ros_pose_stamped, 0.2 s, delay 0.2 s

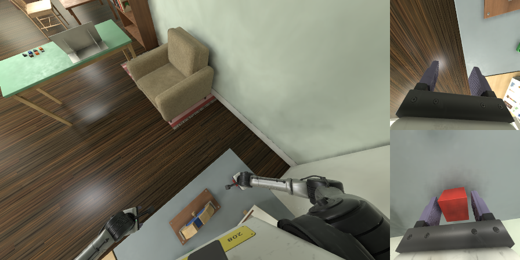R 138 -310 35, 0 0 -100, 99 17 0, 63. L 206 296 229, 0 0 -100, -99 14 0, 64. Base. Camera 215 -23 1008, 38 -16 -91, -39 -92 0
right_pose: {position: {x: 0.1378, y: -0.3102, z: 0.0346}, orientation: {x: -0.646, y: -0.764, z: -0.001, w: 0.003}}
right_gripper: {position: 0.0630}
left_pose: {position: {x: 0.2060, y: 0.2958, z: 0.2292}, orientation: {x: 0.656, y: -0.755, z: -0.002, w: 0.001}}
left_gripper: {position: 0.0643}
base: {forward: 0.0000, left: 0.0000, turn_left: 0.000}

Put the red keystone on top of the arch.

right_pose: {position: {x: 0.1374, y: -0.3107, z: 0.0301}, orientation: {x: -0.646, y: -0.764, z: 0.000, w: 0.003}}
right_gripper: {position: 0.0335}
left_pose: {position: {x: 0.2062, y: 0.2956, z: 0.2292}, orientation: {x: 0.656, y: -0.755, z: -0.002, w: 0.001}}
base: {forward: 0.0000, left: 0.0000, turn_left: 0.001}
